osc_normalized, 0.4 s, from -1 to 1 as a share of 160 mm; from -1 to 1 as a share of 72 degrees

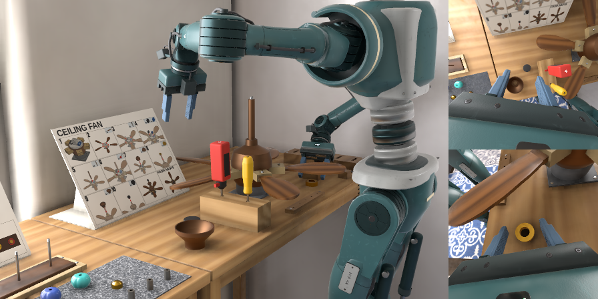R 350 -293 816, -13 73 -68, 99 17 0, 66. L 446 297 1103, 31 -14 -94, -42 -91 0, 54. Base. Camera -469 1431 1358, 55 -80 -23, -83 -56 -1

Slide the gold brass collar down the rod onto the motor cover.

[-0.001, 0.003, -0.101, -0.004, -0.003, -0.006, -0.20, 0.000, 0.000, 0.000, 0.000, 0.000, 0.000, 0.02, 0.000, 0.000, 0.000]
